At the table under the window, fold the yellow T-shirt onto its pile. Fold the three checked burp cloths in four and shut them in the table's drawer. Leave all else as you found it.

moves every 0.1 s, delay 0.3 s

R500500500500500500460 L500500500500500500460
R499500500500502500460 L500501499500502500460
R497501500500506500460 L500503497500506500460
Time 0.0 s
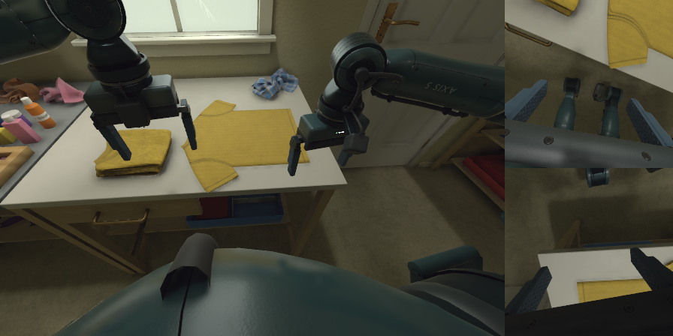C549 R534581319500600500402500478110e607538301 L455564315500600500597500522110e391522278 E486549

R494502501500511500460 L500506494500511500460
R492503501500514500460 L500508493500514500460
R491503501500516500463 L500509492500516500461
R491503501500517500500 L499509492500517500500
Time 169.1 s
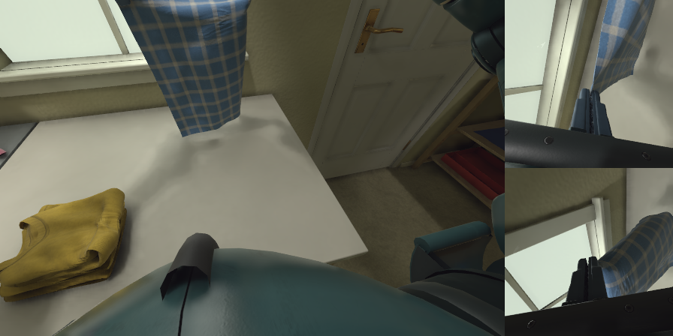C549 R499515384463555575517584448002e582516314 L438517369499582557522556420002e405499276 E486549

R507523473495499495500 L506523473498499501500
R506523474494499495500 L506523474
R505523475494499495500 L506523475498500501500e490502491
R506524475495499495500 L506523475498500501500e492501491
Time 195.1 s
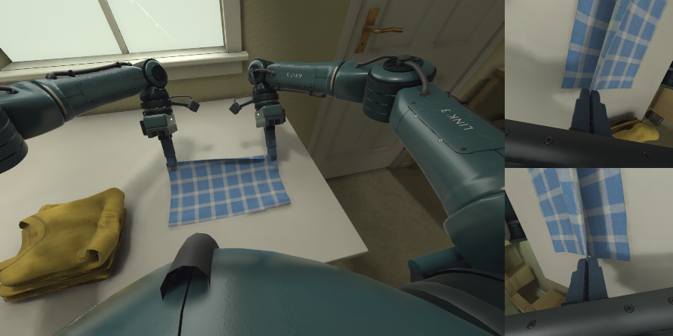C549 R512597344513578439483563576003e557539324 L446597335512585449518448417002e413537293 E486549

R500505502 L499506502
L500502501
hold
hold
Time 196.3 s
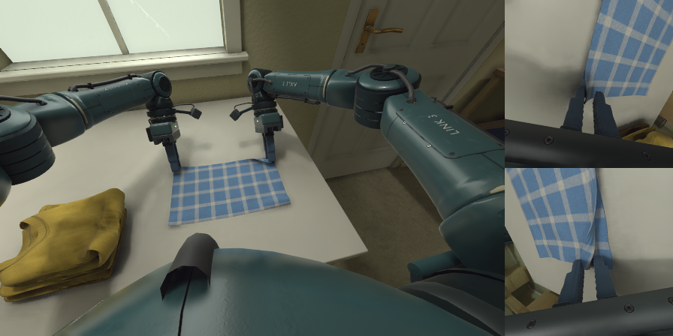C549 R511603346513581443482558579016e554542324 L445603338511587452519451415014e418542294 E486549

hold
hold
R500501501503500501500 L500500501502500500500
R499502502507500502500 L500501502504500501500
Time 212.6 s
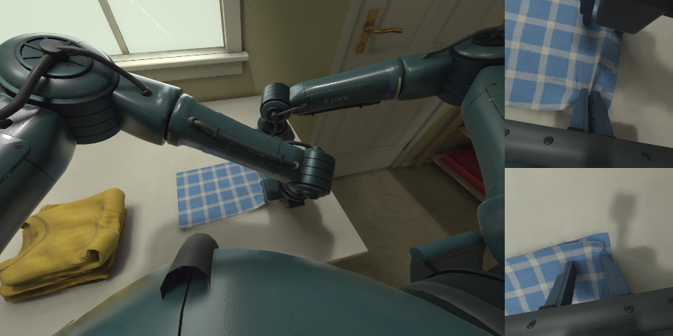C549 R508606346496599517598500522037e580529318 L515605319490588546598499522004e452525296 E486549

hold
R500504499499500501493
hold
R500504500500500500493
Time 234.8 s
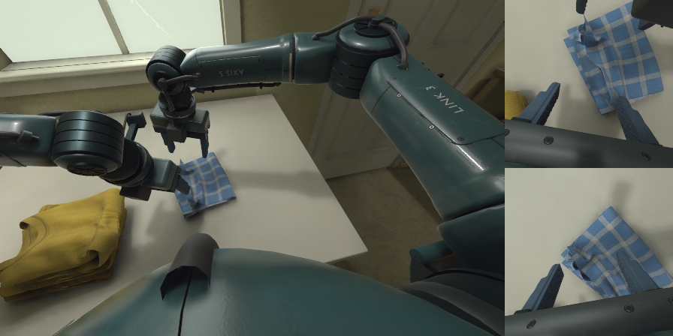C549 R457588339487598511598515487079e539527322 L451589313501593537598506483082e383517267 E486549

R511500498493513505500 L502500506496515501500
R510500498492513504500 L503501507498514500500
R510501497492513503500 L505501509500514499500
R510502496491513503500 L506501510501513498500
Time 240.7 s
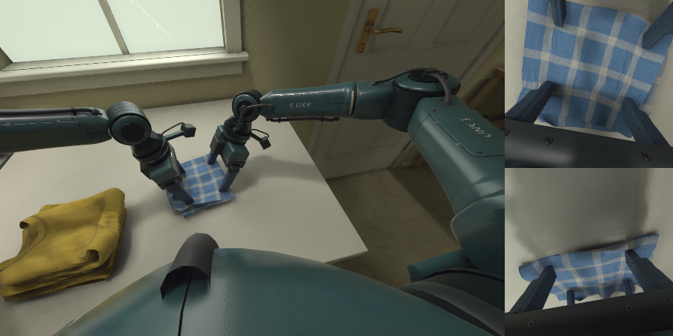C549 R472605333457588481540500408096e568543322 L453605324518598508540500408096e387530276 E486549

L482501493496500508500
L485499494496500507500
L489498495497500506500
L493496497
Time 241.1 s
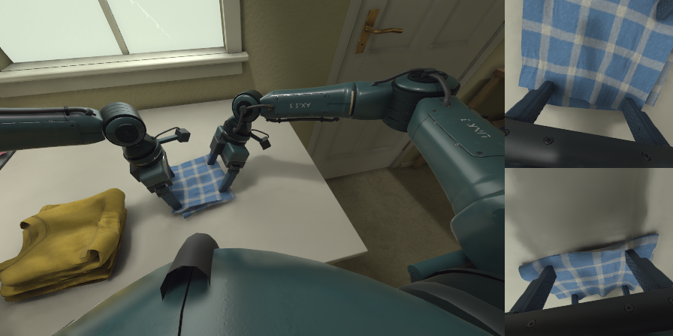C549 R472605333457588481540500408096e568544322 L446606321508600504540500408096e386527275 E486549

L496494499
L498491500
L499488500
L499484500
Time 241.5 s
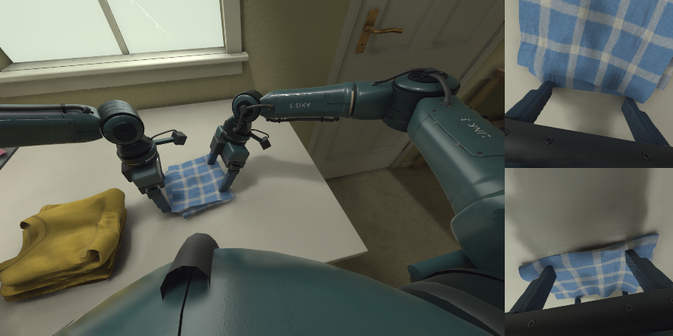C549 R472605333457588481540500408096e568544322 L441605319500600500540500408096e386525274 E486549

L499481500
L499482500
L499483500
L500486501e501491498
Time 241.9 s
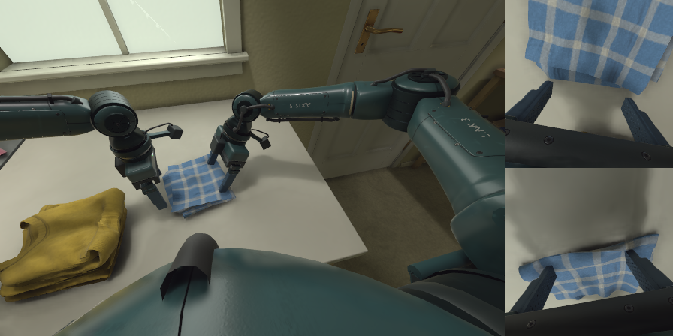C549 R472605333457588481540500408096e568544322 L440600319500600500540500408096e385523273 E486549

L500490501
L500495501
hold
hold
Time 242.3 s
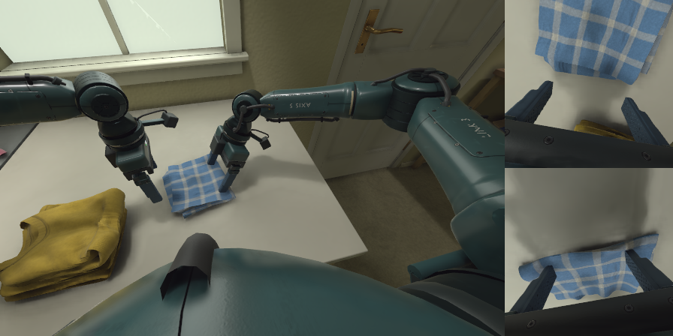C549 R472605333457588481540500408096e568544322 L440592319500600500540500408096e385520271 E486549

hold
R501501500502497499493 L497497497501502501493
R502496500504493498500 L493494494502504501500
R502489500505489497493 L489490491504506501493
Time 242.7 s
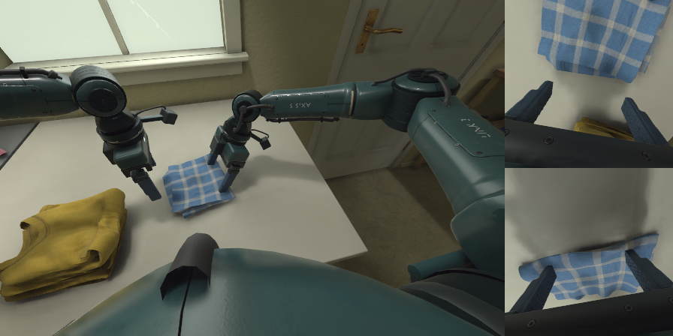C549 R472605333457588481540500408096e568544322 L440591319500600500540500408096e385519271 E486549

R502483501507487497493 L488487489505507502493
R503482501508486498500 L488487488506508502493
R503486501508486497493 L489488489506508502493
R502491501507486497500 L490490491505507502493
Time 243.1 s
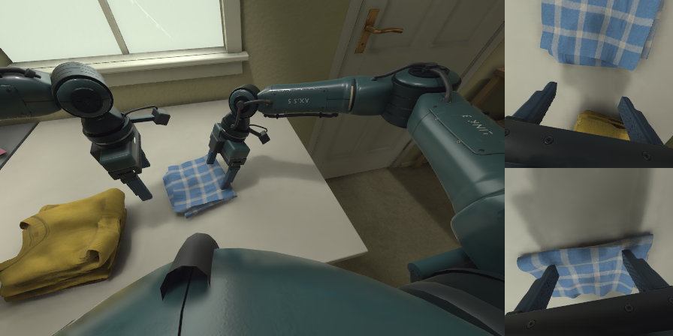C549 R473602332462591482550504414084e567542322 L437588316499600504534505406082e382518267 E486549

R501496501507486498493 L493492493504505502493
R501499501506486499500 L494493494503503501493
R501500500505485499493 L495494495502501500493
R500500500505485499500 L496495495502500500493
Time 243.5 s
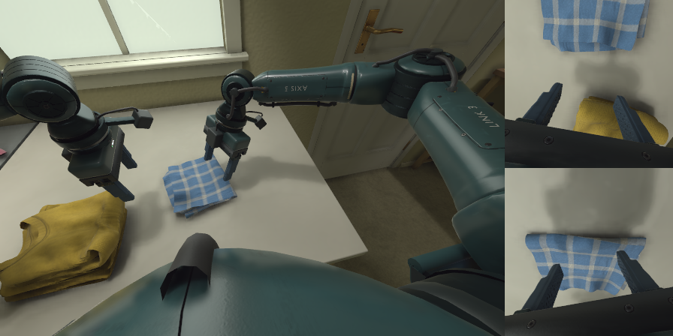C549 R474597333469594485567511427071e565537323 L433583311497599513523513404068e377516259 E486549

R500501500505484499493 L497495496502500501493
R501501500504484499500 L497495497502500501493
R501500500504485499493 L497496497502500500493
R500500500505485499500 L497496497502500500493
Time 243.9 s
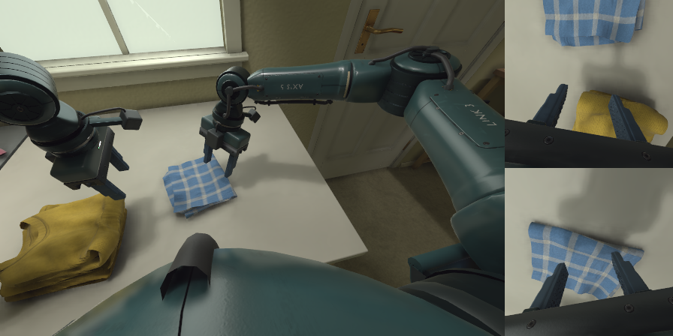C549 R474597333473595486582515444057e563536323 L431580309496599517522517404054e374516254 E486549

R500500500505485499493 L498496497502500501493
R501501500504485499500 L498497497502500501492
R501501501504485499500 L498497497
R500500500505485499500 L497496497502500500500
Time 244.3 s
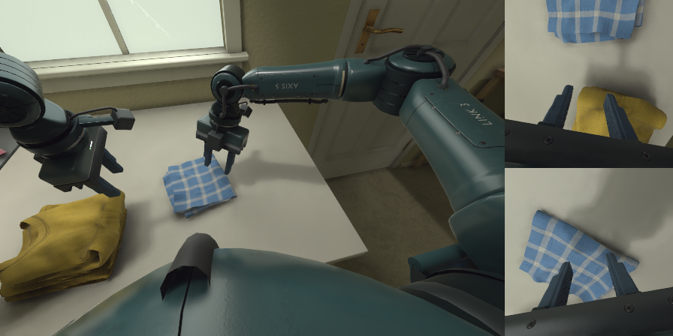C549 R475597333478597487592517465043e561536323 L429579308496598520521520404040e373516251 E486549

R500500500505485499500 L498496497e499496493
R500500500505484499500 L498496496502500501500
R500500501505484499497 L498496496502500501500
R500500501505485499500 L497496496502500500500
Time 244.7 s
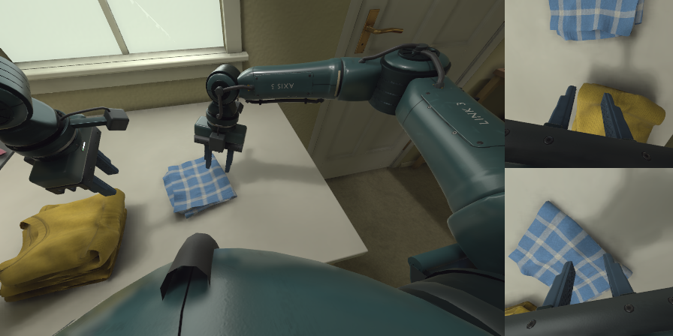C549 R475597333482598489598517488040e559536323 L428577307495597522521523405036e372516249 E486549

R500501500504485499500 L496495495502500500500
R500503500504485498500 L496495494503500501500
R500506500504485498500 L496494494504500501500
R500513500504486498500 L495494493504500501500
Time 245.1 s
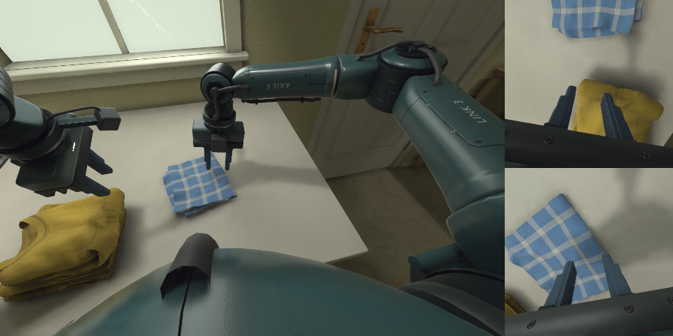C549 R475596333486599492598515512037e557535323 L427575305495597525521526406036e371515246 E486549

R501519500503488498500 L496494493504500501500
R500519500502491498500 L497495495503500501500
R500514500501494498500 L497497496502500501500
R500507500
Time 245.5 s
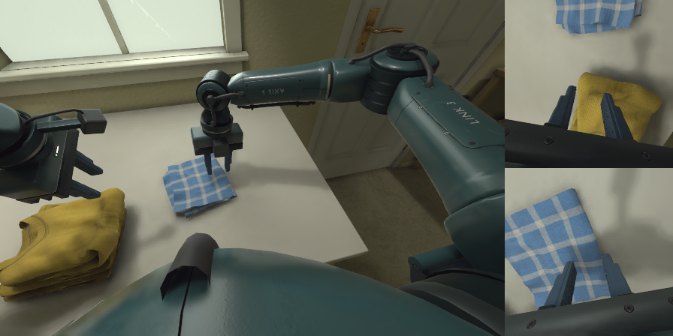C549 R475600333490599495594511533037e555535324 L425572302493595531521531407036e369516241 E486549

R500502500
hold
hold
R500501500 L500500500
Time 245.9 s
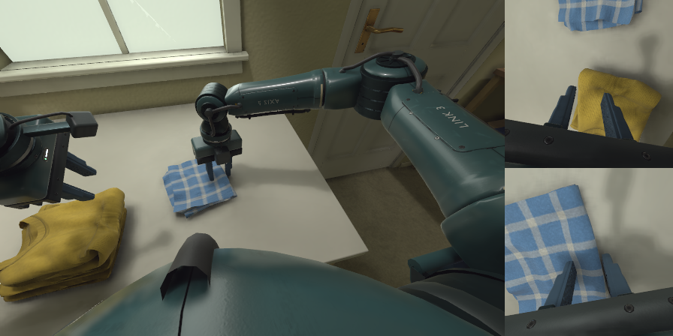C549 R475605333493600496591508540037e553538324 L425571301492594533520534408036e368517238 E486549

R500502500
R500503500
R500504500
R500504500
R500505500
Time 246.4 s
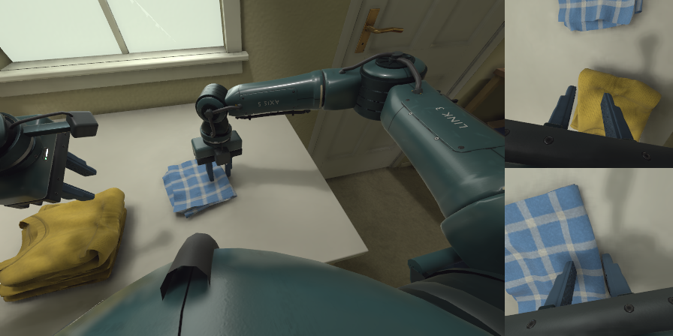C549 R475606333493600496591508540037e553538324 L425571301492594533520534408036e368516238 E486549

hold
R500504500
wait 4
R500503500500499501490
R500503500500499501490
R499503499499500500490
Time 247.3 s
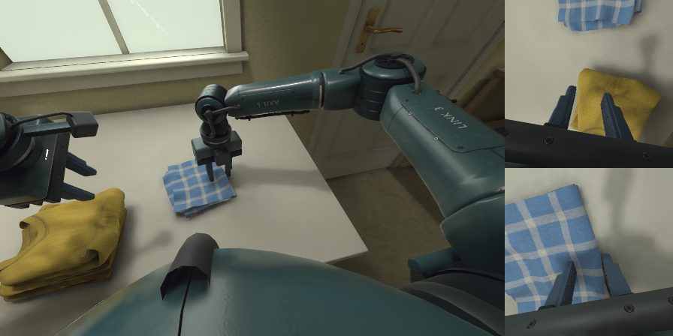C549 R475606333493600497591508540037e552538324 L425571301492594533520534408036e368517238 E486549

R500504499499500500490
R500504499500500500490
R500504500500500500490
R501503500500500499490
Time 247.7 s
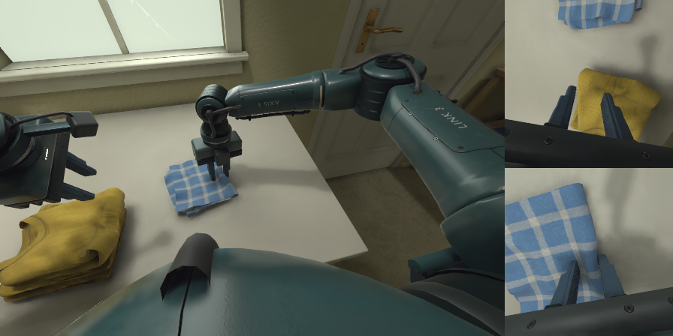C549 R475606333492600496591508540028e553538324 L425571301492594533520534408036e368516238 E486549

R501504500499500499491
R501504500500500499493
R501504499500500500493
R501504499500500500494
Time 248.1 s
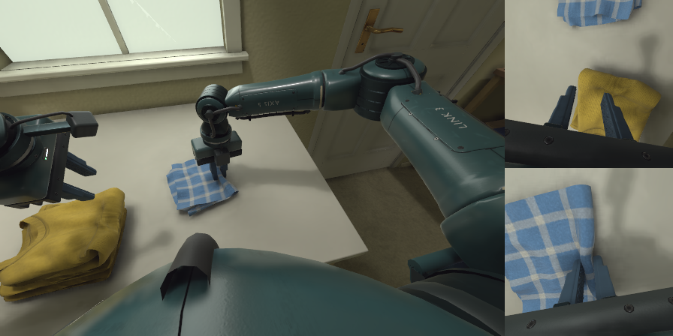C549 R475606333492600497591509540014e553538324 L425571301492594533520534408036e368516238 E486549

R501504500499500499494
hold
R501504500500500499500
hold
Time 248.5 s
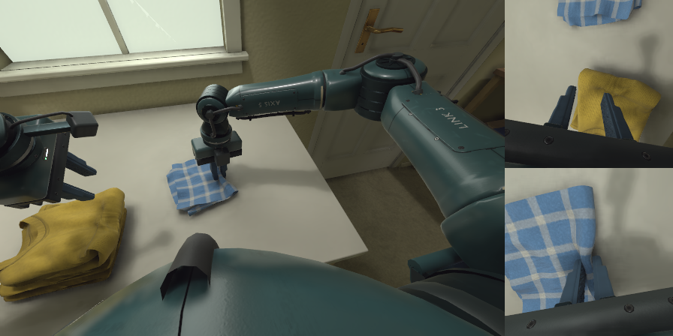C549 R474606333491600497591509540012e553538324 L425571301492594533520534408036e368516238 E486549

hold
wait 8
R501497499
R500490499
R497482498
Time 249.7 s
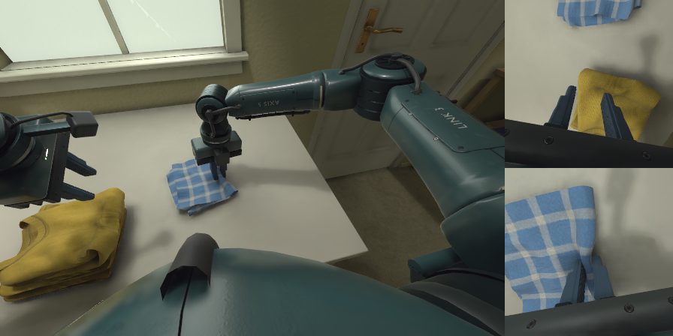C549 R474606333492600496591509540012e553538324 L425571301492594533520534408036e368516238 E486549

R494476498500501500500
R493474497500502499500
R492474497500503499500
R490475496501503498500
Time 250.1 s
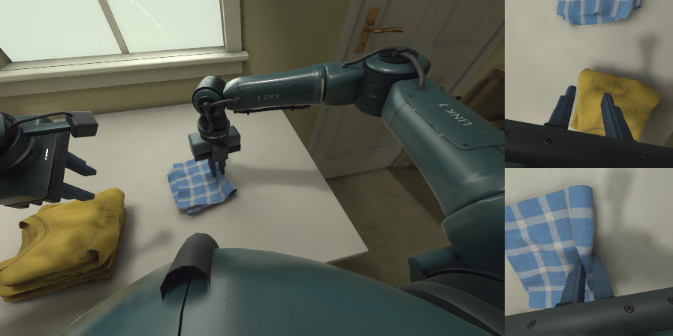C549 R474600333492600496591509540012e553536324 L425571301492594533520534408036e368516238 E486549

R488476495501503498500
R487477495501503498500
R487476495501503499500
R487476494500504499500
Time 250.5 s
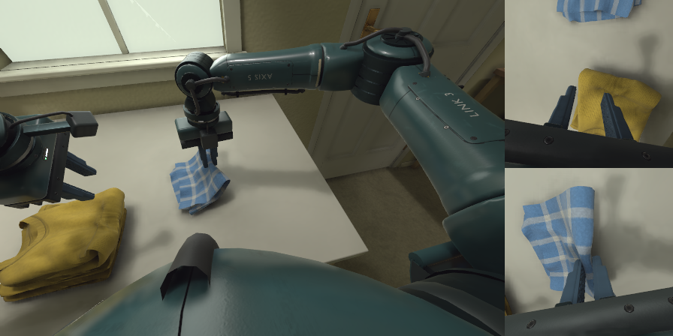C549 R470590331494600497593506536012e549531323 L425571301492594533520534408036e368516238 E486549

R487476495500505498500
R487477495501505498500
R488478495501505498500
R489479495501505498500
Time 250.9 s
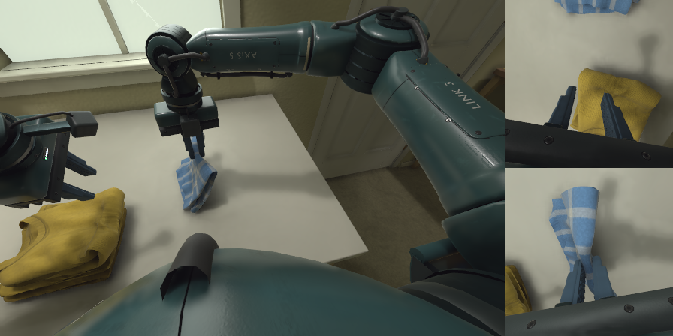C549 R465580329496600498595504531012e543525322 L425571301492594533520534408036e368516238 E486549

R490482496501504498500
R492486497500503499500
R495491498500502499500
R497496499
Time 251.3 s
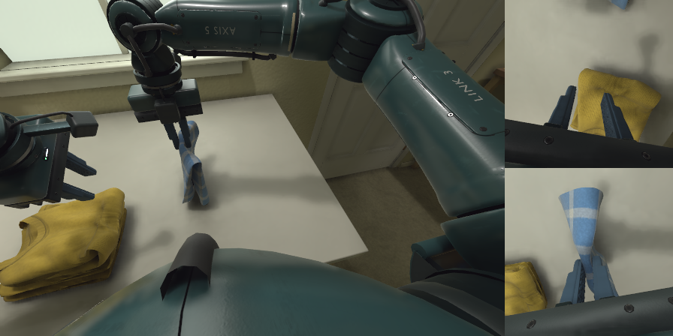C549 R460570327499600500597501524012e536520320 L425571301492594533520534408036e368516238 E486549

hold
R500500500
hold
hold
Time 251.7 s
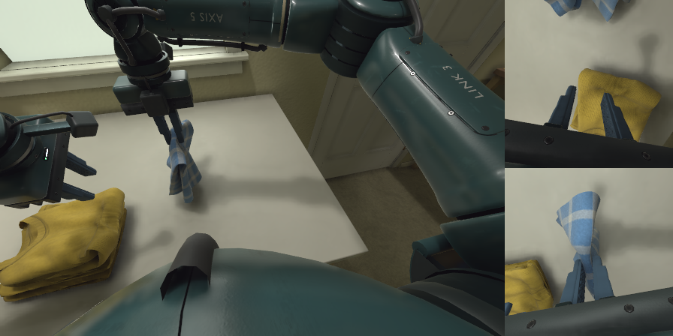C549 R458567326501600500598499522012e533517318 L425571301492594533520534408036e368516238 E486549

hold
hold
R500500500500501500500
hold
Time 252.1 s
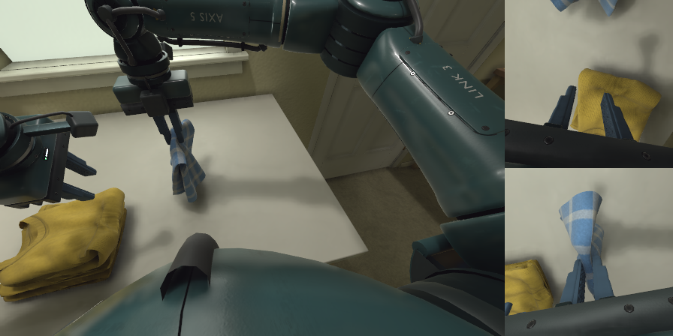C549 R458567326501600500598500522012e533517318 L425571301492594533520534408036e368516238 E486549

R500500500500500500500
hold
hold
hold
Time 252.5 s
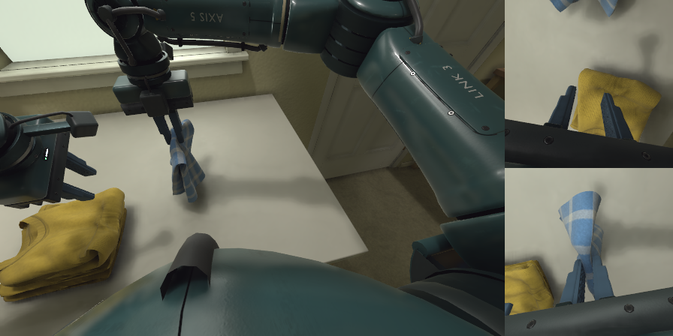C549 R458567326501600500598500521012e533517318 L425571301492594533520534408036e368516238 E486549

hold
B498501500
B492504500
B484509500
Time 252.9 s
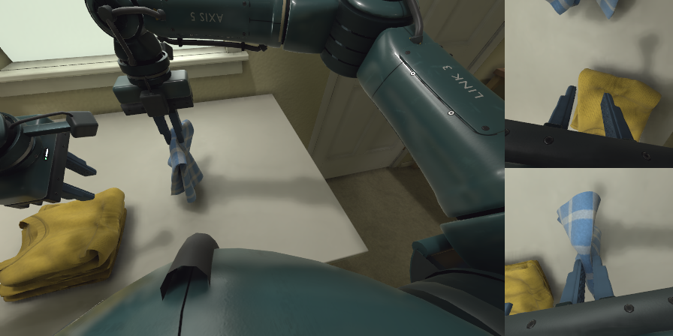C549 R458567326501600500598500522012e533517318 L425571301492594533520534408036e368516238 E486549

B476514500
B469518500
B462521500
B456524500
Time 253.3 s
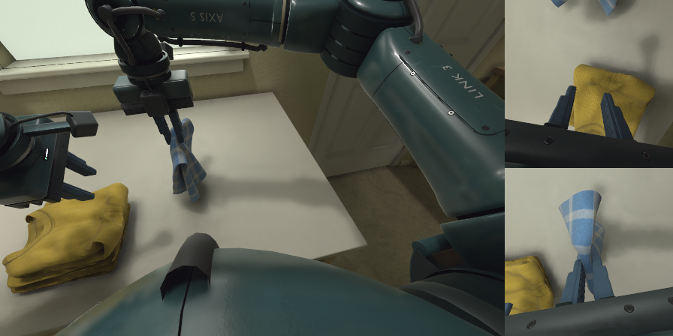C549 R458567326500600500598500522012e533517319 L425571301492594533520534408036e369516239 E486549

B451527500
B447530500
B443533501
B440534501
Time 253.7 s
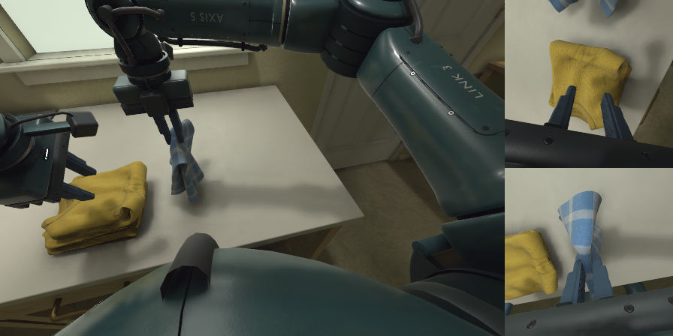C549 R458567326500600500598500522012e533517321 L425571301492594533520534408036e369516241 E486549

B438535500
B437535500
B437535500
B439535500
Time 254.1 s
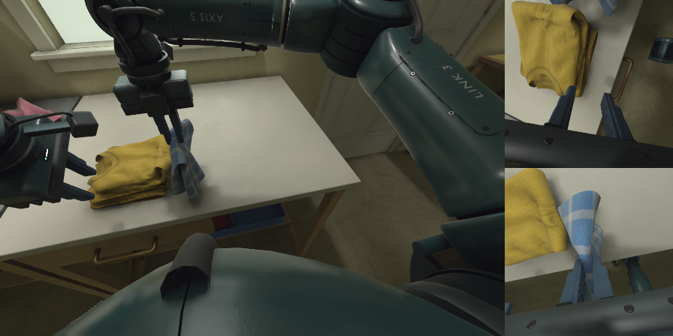C549 R458567326501600500598499522012e534517322 L425571301492594533520534408036e369516242 E486549

B441534500
R500500501 B444532500
B447529500
B452527500
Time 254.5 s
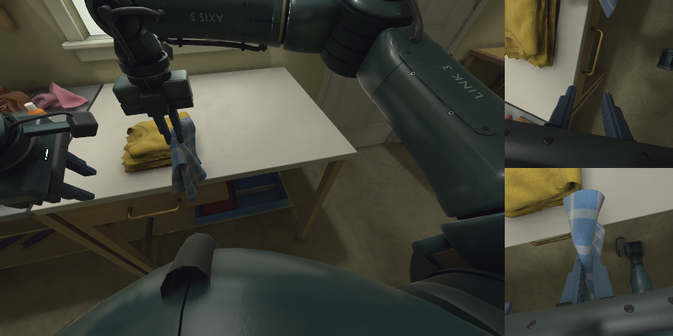C549 R458567326501600500598500522012e534517322 L425571301492594533520534408036e369517242 E486549

B458524501
B464520501
B471516500
B477513500
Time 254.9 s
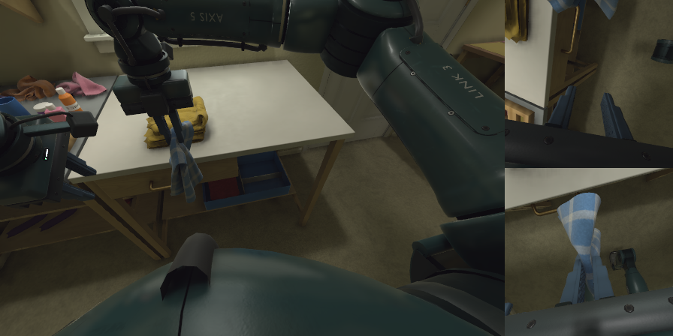C549 R458567326500600500598500522012e533517321 L425571301492594533520534408036e369517241 E486549

B485509500
B493504500
hold
hold
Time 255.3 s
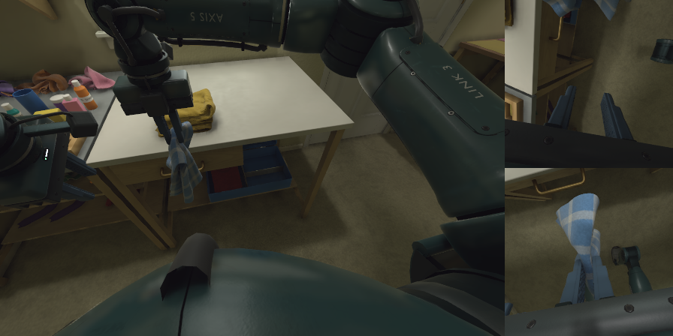C549 R458567326501600500598499522012e533517319 L425571301492594533520534408036e369517239 E486549

hold
hold
hold
hold
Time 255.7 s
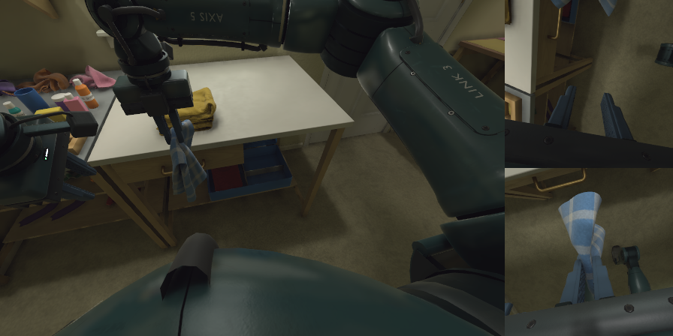C549 R458567326500600500598500522012e533517318 L425571301492594533520534408036e368516238 E486549

hold
hold
hold
hold
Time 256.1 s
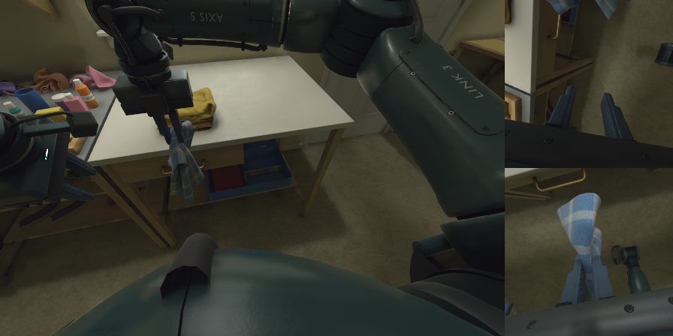C549 R458567326501600500598500522012e533517318 L425571301492594533520534408036e368516238 E486549

hold
hold
hold
hold
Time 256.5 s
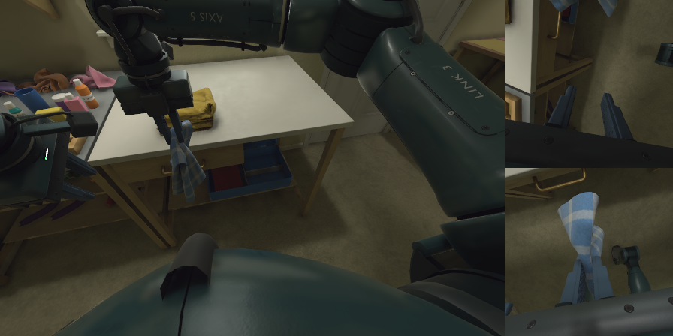C549 R458567326501600500598500522012e533517318 L425571301492594533520534408036e368516238 E486549

hold
hold
hold
hold
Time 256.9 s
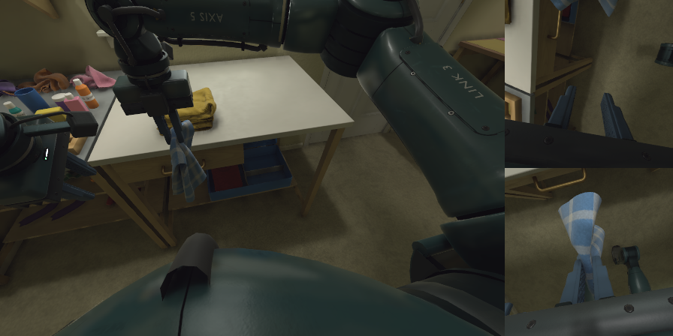C549 R458567326501600500598500522012e533517318 L425571301492594533520534408036e368516238 E486549

hold
hold
hold
hold
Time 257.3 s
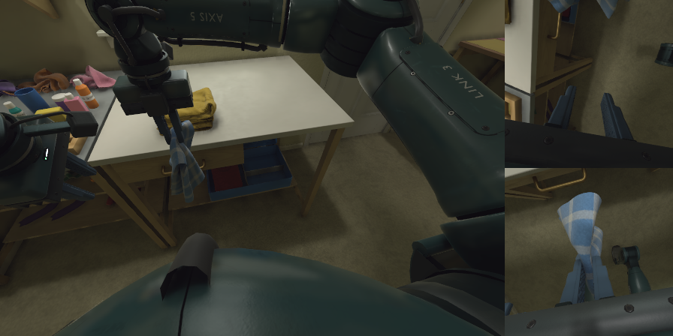C549 R458567326501600500598500522012e533517318 L425571301492594533520534408036e368516238 E486549

hold
hold
hold
hold
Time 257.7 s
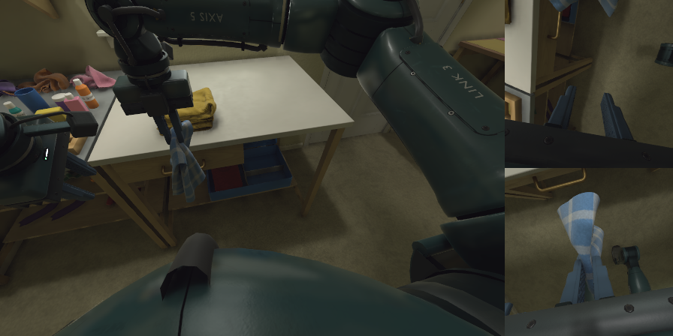C549 R458567326501600500598500522012e533517318 L425571301492594533520534408036e368516238 E486549

hold
hold
hold
hold
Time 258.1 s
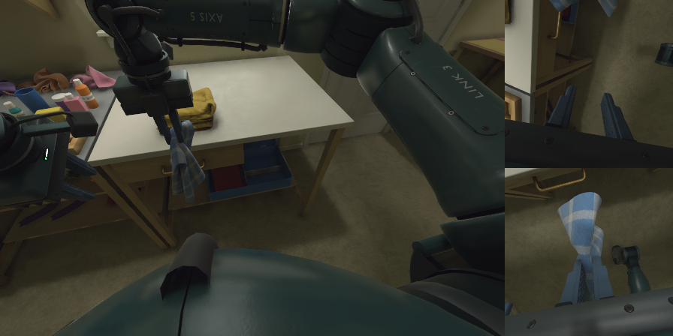C549 R458567326501600500598500522012e533517318 L425571301492594533520534408036e368516238 E486549

hold
hold
hold
R508497502 L503507504502500500497
R518494503 L507516508505500501500
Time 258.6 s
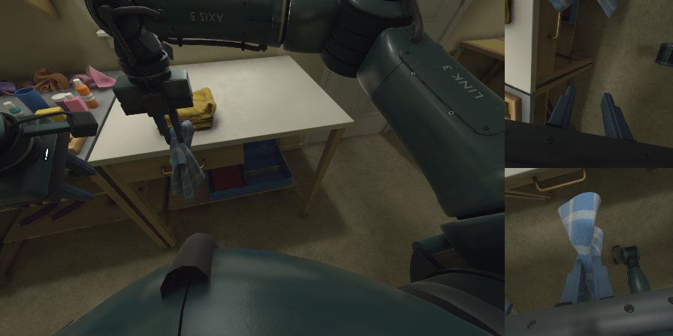C549 R458567326501600500598500522012e533517318 L425571301492594533520534408036e368516238 E486549

R528492505 L510525514508500502500
R533491506 L512529518510500503500
R534490507 L513530520511500502500
R533491507 L513530521511500502500
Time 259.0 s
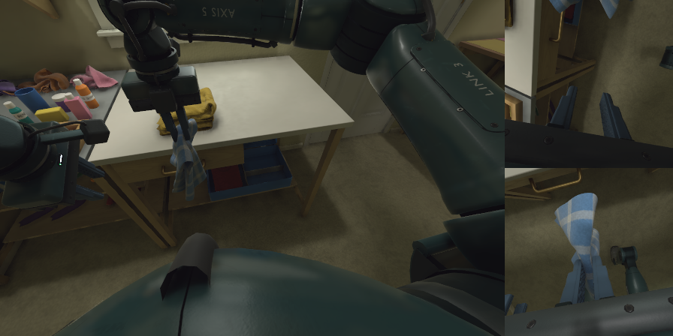C549 R463566327500600500598500522012e536517319 L426576303491592537520538410033e369517240 E486549

R532494507 L512529522510501502500
R531496508500500500500 L512527523510501502500e513512530
R530497508 L511527524508500501500
R529497507 L510526524506500501500
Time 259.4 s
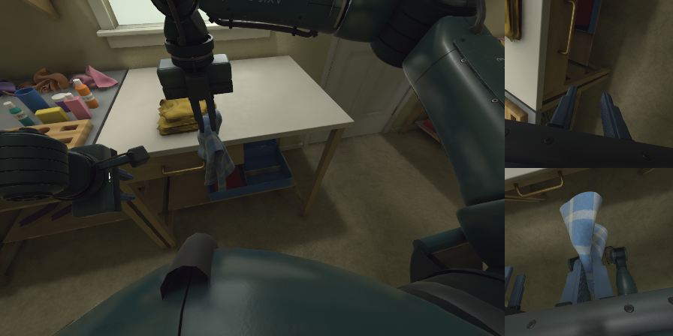C549 R477562329500600500598500522012e550515320 L432589312488585551518552417033e372521252 E486549

R527498507 L509525526506500501500
R526499507 L509524528506500501500
R526499507 L508524529505500501500
R525499507 L508523530505500502500
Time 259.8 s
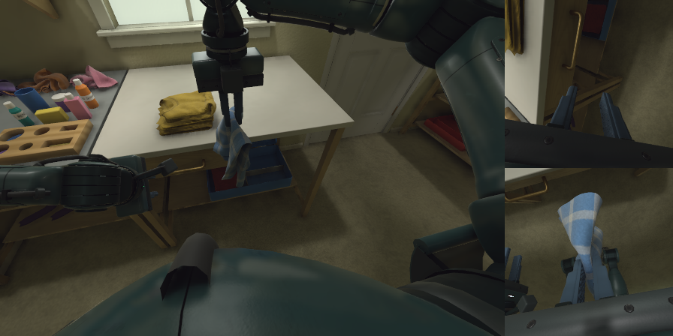C549 R489560333500600500598500522012e562516320 L436600322487579560517561423033e378527264 E486549

R522499506 L506521528505500502500e517515519
R518500505 L505517525504500501500e514511515
R513500504 L503512520503500500500
R509500503 L502508514503500500500
